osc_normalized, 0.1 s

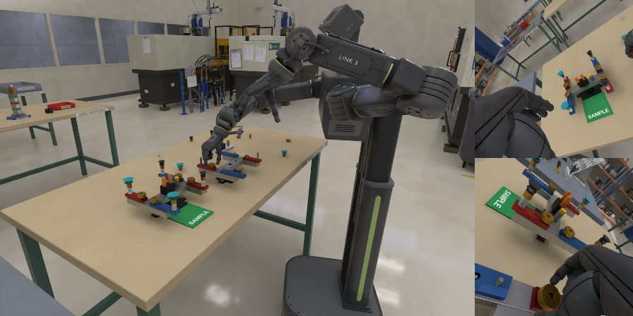R 534 169 85, 0 0 -100, 65 76 0, 23, tips 13 15 104, 13 64 106, 5 37 62, -8 33 56, -18 32 50. L 317 472 350, 0 0 -100, -100 0 0, 81, tips 13 10 103, 18 -89 104, 3 -89 105, -11 -90 102, -24 -88 86. Base. Camera 220 1203 521, 19 -91 -36, -98 -20 0

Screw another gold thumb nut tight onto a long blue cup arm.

[-0.005, -0.007, 0.101, 0.000, 0.000, 0.000, 0.15, 0.000, -0.007, 0.000, 0.000, 0.007, 0.000, 0.000, 0.000, 0.000, 0.000, 0.000, 0.000, 0.000, 0.000, 0.000, 0.000, 0.000, 0.000, 0.000, 0.000, 0.000, -1.00, 0.000, 0.000, 0.000, 0.000, 0.000, 0.000, 0.000, 0.000, 0.000, 0.000, 0.000, 0.000, 0.000, 0.000, 0.000, 0.000, 0.000, 0.000]
